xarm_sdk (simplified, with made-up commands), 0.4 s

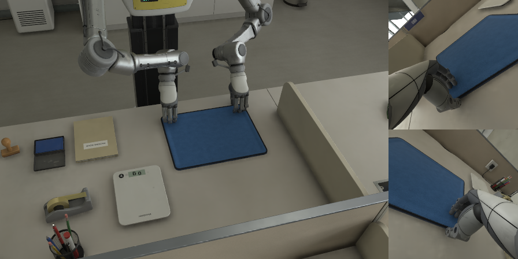R 402 -15 19, 0 0 -100, 99 -17 0, 34, tips 14 26 134, 25 76 136, 6 76 135, -11 77 131. L 400 258 17, 0 0 -100, -100 -1 0, 34, tips 14 -25 134, 25 -75 135, 6 -76 135, -11 -77 131. Camera 1497 -243 1101, -66 20 -72, 25 97 4
right.set_servo_cartesian([401.9, -15.4, 19.4, -179.8, 0.1, 80.3])
right.set_gripper_position(282)
right.move_thumb(14.4, 25.6, 134.2)
right.move_index(24.7, 76.0, 135.8)
right.move_middle(6.4, 76.4, 135.2)
right.move_ring(-11.2, 76.8, 131.4)
left.set_servo_cartesian([399.9, 258.5, 17.4, -179.9, -0.1, -89.6])
left.set_gripper_position(279)
left.move_thumb(14.4, -25.2, 134.0)
left.move_index(24.6, -75.3, 134.9)
left.move_middle(6.3, -75.6, 134.7)
left.move_ring(-11.2, -76.9, 131.3)

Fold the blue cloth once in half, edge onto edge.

right.set_servo_cartesian([403.9, -16.1, 18.4, -179.8, 0.1, 80.3])
right.set_gripper_position(202)
right.move_thumb(15.4, 30.6, 134.2)
right.move_index(24.7, 69.1, 135.8)
right.move_middle(6.4, 71.5, 135.2)
right.move_ring(-11.2, 71.8, 131.4)
left.set_servo_cartesian([401.5, 259.0, 14.0, -180.1, 0.0, -89.5])
left.set_gripper_position(220)
left.move_thumb(15.4, -30.2, 134.0)
left.move_index(24.6, -72.2, 134.9)
left.move_middle(6.2, -71.6, 134.6)
left.move_ring(-11.1, -71.9, 131.3)
